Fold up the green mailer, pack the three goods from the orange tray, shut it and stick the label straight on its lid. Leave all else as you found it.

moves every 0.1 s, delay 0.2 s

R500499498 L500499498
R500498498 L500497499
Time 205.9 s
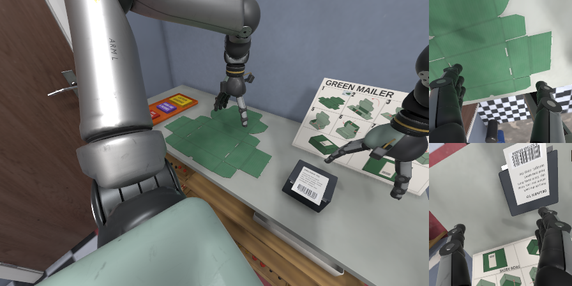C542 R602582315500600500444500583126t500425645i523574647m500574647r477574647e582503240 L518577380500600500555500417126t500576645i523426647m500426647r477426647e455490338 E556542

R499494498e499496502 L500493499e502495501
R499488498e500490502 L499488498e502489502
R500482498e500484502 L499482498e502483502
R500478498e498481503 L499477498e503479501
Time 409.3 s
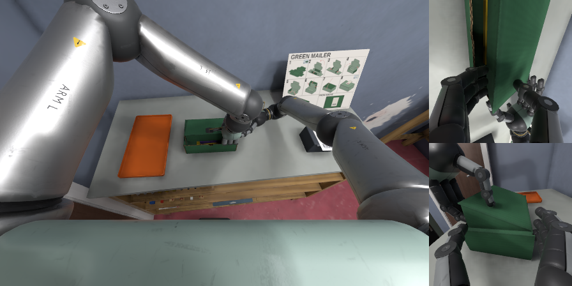C557 R527639368405509470470505595121t500430645i523568646m500568647r477567647e586581315 L517634351497589546493454589044t500532645i523471647m500470647r477470647e462523319 E500557

hold
Rr500497500 L498500496497500500500
L496499491492501500500
Rr500499500 L494500488486501499500m500502500
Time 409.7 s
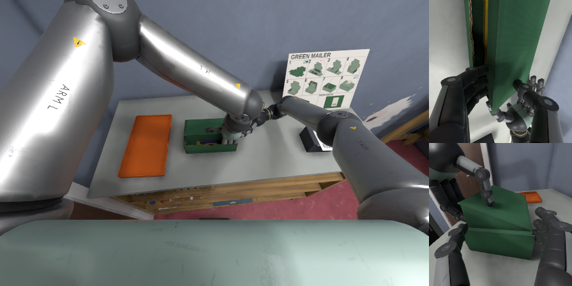C557 R527639368405509470470505595121t500430645i523568646m500568647r477566648e586581315 L517634351497589546493454589043t500532645i523471647m500471647r477470647e462523319 E500557

Rr500503499 L495502490483500499500i500502500
R508496498r500504499 L497504492481500498500
R529491498 L499507494480500498500
R544486493t500503500i500496500m500497500r500498500 L499509495481499499500
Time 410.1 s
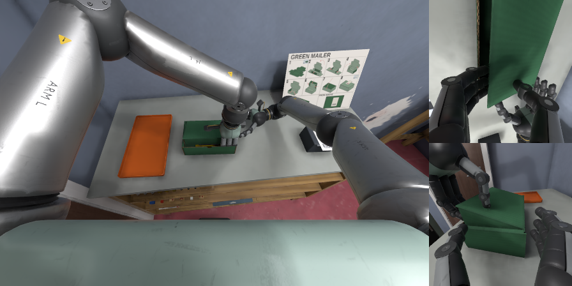C557 R528639368405509469470505595121t500430645i523568646m500568647r477565647e586581315 L516634347498596527494473596044t500532645i523471647m500470647r477470647e456523320 E500557

R544482483t500507500i500493500m500494500r500493500 L499513494484499499500i500503499m500504499
R539480472t500510500i500490500m500491500r500490500 L499513495488500499500t500489499i500505499m500506499r500507499
R533479465t500510500i500490500m500490500r500489500 L499508497493500499500
R530479460t500508500i500489500m500489500r500489500 Lt500493499r500504499
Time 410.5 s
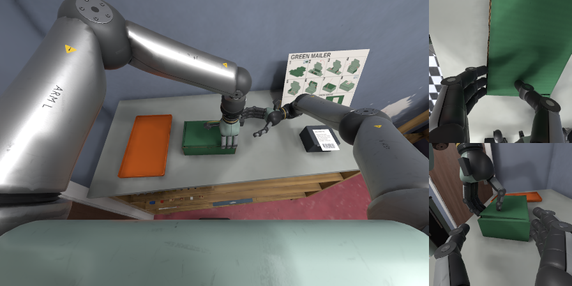C557 R545633364405509470470505595112t500434645i523563647m500564647r477562647e597576312 L516638345500600505494495600044t500532644i523471647m500470647r477470647e453528322 E500557

R528480459t500506500i500489500m500489500r500489500 Lt500493498i500503499m500503499r500505499
R523484467t500506499i500489500m500489500r500489500 Lt500495499
R511491482t500507499i500489500m500489500r500489500 Lt500498500i500501500m500501500r500502500
Rt500508499i500489500m500488500r500489500 Lt500501501i500498500m500499500
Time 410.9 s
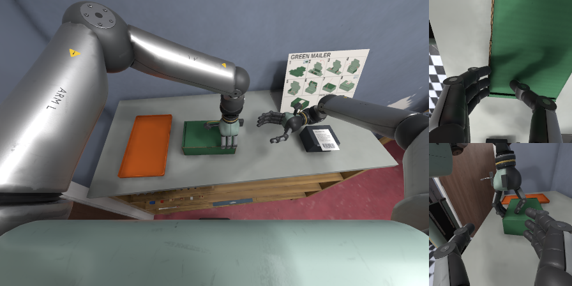C557 R558625348405509470471505595090t500443646i523550646m500550647r477549647e619566300 L516639345501600501494499600032t500525643i523475646m500474646r477474646e453530323 E500557

Rt500509500i500488500m500488500r500488500 Lt500503501r500500501
Rt500510500i500488500m500488500r500488500 Lt500504501m500498500
Rt500510500i500488500m500489500r500488500 Li500498500r500499500
R500499499t500510500i500488500m500488500r500488500 Lt500505502i500498501
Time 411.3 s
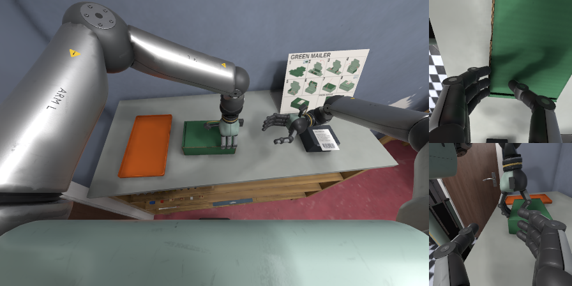C557 R560624345405509470470506595068t500452645i523537647m500537647r477536647e623564297 L516639345501600500494500600031t500523643i523474646m500474646r477474646e453530323 E500557

R501499499t500510500i500490500m500489500r500494500 Li500499501m500499501
Rt500511500i500495500m500494500r500494500 Lr500498501
Rt500512500i500497500m500496500 Lt500504501
Rt500512500
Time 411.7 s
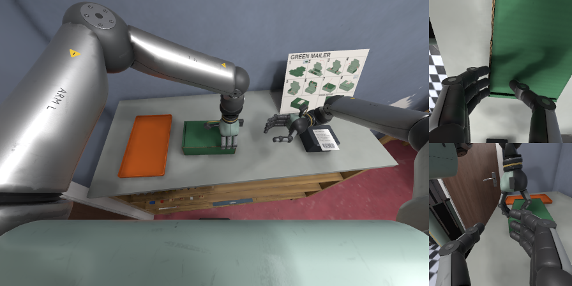C557 R560624345405509470470506595043t500463645i523523647m500523647r477524647e623564297 L516639345501600500494500600035t500525644i523472647m500473646r477474646e453530323 E500557

Rt500502499i500498499m500498499r500498499
Rt500506498i500495499m500496499r500496499
R500499498501501499500t500502500i500499500m500501500r500501500 L497499500t500500501i500502500m500502500r500501501
R510496488507506494500t500504500m500501500r500501500 L493485503t500495499i500504499m500504499r500504500
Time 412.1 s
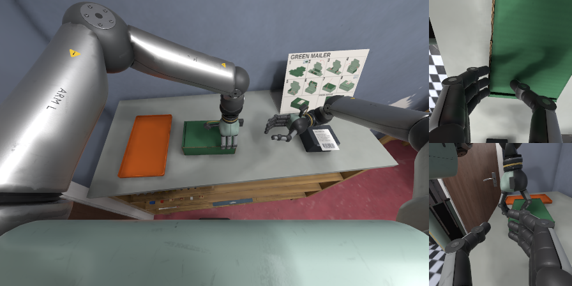C557 R560624345405509470470505595031t500472645i523521646m500521646r477520647e623564297 L516639345501600500494500600036t500526644i523472647m500472647r477474646e453530323 E500557

R522493477514512488500t500499500m500501500 L487468506501500500500t500489497i500507498m500507498r500507498e488477495
R530491469519515485500t500505499i500498499m500497499r500497499 L475468511504501499500t500484495i500509498m500509498r500510497
R531490466520516484500t500501500i500501500m500501500r500501500 L461482518506501498500t500487496i500508498m500508498r500508498
R520492478514512488500t500502500i500499500m500499500r500499500 L466494517504500498500t500504503i500499502m500499502r500499502
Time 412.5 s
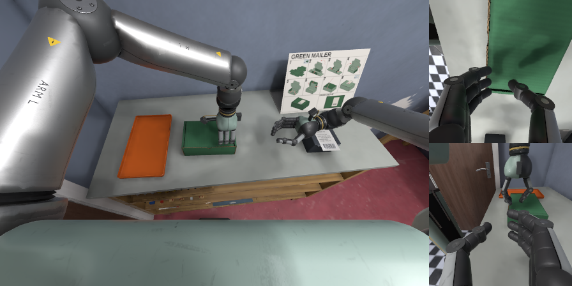C557 R567623339404523483481495598028t500475644i523520646m500521646r477521646e633562282 L512631346501600502494498600026t500521643i523477645m500477645r477478646e450525321 E500557

R506496493506505495500t500506499i500497500m500497500r500497500 Lt500505504i500500502m500500502r500500502
Rt500510497i500495499m500495499r500495499 Lt500503504i500501502m500501502r500501502
Rt500499501i500502501m500502501r500502501 L501501501t500499501i500504500m500504500r500504500
R500500498i500504501r500504501 Lt500496501i500505500m500505500r500505500
